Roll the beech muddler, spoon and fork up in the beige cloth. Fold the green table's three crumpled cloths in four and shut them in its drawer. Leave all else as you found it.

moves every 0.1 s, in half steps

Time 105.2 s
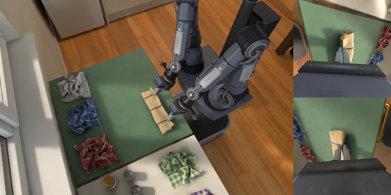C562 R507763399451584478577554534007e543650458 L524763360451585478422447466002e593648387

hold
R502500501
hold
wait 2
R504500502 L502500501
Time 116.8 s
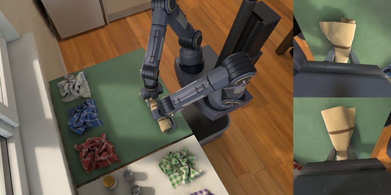C562 R503763383504597475592506540035e518660459 L511763365485597520408494460042e578654362

R475468492494500515500 L474468489494500515500
R468470489493500517500 L467470486493500517500
R460474486493500517500 L463474485493500517500e501496507
R456482482493500517500 L457482484493500517500e493500508
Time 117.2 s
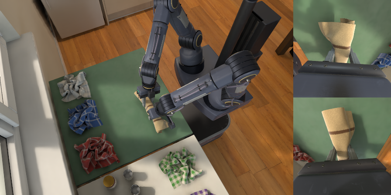C562 R495756379492595470590520539035e521658460 L503756362473595515410480461043e581652363

R456490482494500515500 L455488484494500515500
R450492480494500515500 L450492480494500515500
R446492478494500515500 L444492477494500515500
R444494479495500513500 L443494477495500513500
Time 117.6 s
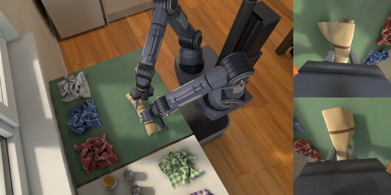C562 R484755375483592466587530538035e519659457 L492755357463592511412469463042e577654363

R442496478495500511500 L442494478495500513500
R442496478495500511500 L442496478495500511500
R446498480495500511500 L446496480496500509500
R450498480496500509500 L450498480496500509500
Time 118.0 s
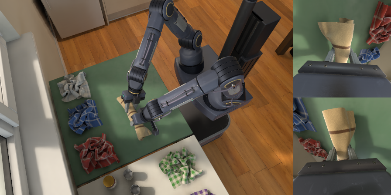C562 R473755370476590463585537537035e516663453 L481755352457590508415463464042e569657361

R452500480497500507500 L452500480496500509500
R456502482498502506500 L456502482497500507500
R457504484498502506500 L457504483498500506500
R462504487498500506500 L465504486498500504500
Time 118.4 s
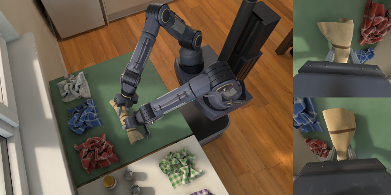C562 R462756365472588462583542536035e512667449 L470756347453588506417458465042e563661359

R472504489 L472502489498498504500e473514502
R483502493 L481500492e481510503
R490500498499500502500 L490500498499500502500e489508500
L498500499e494506498
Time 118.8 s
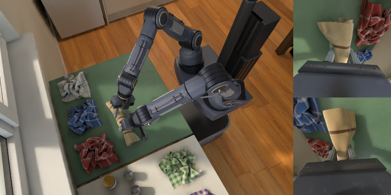C562 R458757363471587461583543536035e509669448 L466756346452587505417456465042e559663359

R500498500 L500498500e496502498
Le496502498
hold
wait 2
R500496500499500502500 L500496500498500504500
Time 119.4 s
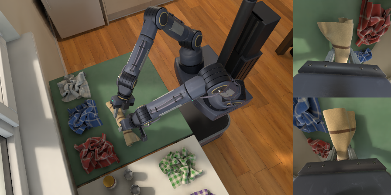C562 R458757363471587461583544536035e509669447 L466756346451587505417456465042e559664359

R498494499498500506500 L498494499498500506500
R494492498496500509500 L494492498496500509500
R490490498494500515497 L491490496495500513500
R489490495492500519500 L489490495492498519500
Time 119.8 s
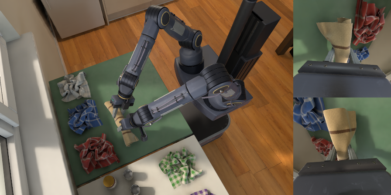C562 R456755363464583458579552534035e511668447 L464755345445583502421449466042e560663359

R489490495491500522500 L488488493491498522500
R491492496490500524497 L490490494490500524500
R493494497489500526500 L493494495491500527500
R498498499489502526497 L496496498491500529500
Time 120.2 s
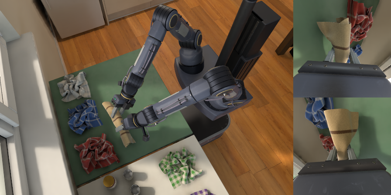C562 R454754361452574452570565530032e519665441 L462754344432574497430435470042e563663355

R502502501489502526500 L500498500489500528500
R506504502489500528500 L504500502488500530500
R507502503490500530500e621544379 L507502503488498530500
R507498503491500527500 L509504504490498524500
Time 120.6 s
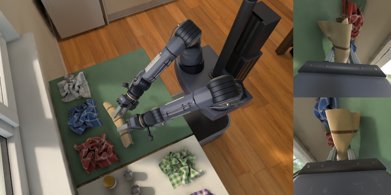C562 R455755361439559447556580524030e542668420 L462754343419558491446420476042e565665348

R506500507492500519500 L510506508493500517500
R511508511497502507497 L514508508e500512478
R519512512 L520512510500500500500
R527516513501500498500 L527514513502500496500
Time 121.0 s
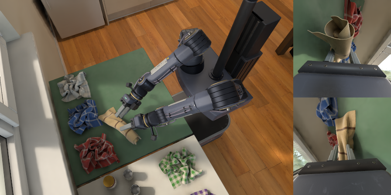C562 R457756363434552445549584521027e552674412 L465757345415552489451415479042e566667344

R529518514502500494500 L529516514502500494500
R494492498499500502500 L494494500499500502500
R481484492
hold
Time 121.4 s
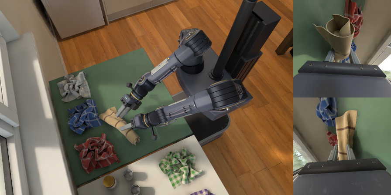C562 R458757363434552445549585521027e553674412 L466757345415552489451416478042e566667344

R503498503500500500504
hold
hold
hold
R500498500500500500504
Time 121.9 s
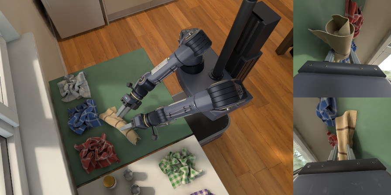C562 R458757363434552445549585521027e553674412 L466757345415552489451416478042e566667344

R500498500500500500504
hold
R501500503500500500497
hold
R503498503501500498500
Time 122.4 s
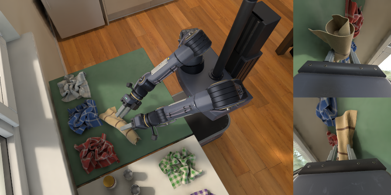C562 R458757363434552446549584521028e553674412 L466757345415552489451416478042e566667344

R503494503502500496513
R503492503501500492500
R503490503505500487525
R503488503507500483500
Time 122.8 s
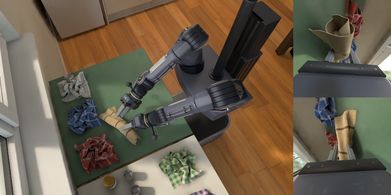C562 R458756363437557447554581523028e548669418 L466757345415552489451416478042e566667344

R503486503508500480534
R502490505510500476500
R498492504510498476515
R495494502510498476500
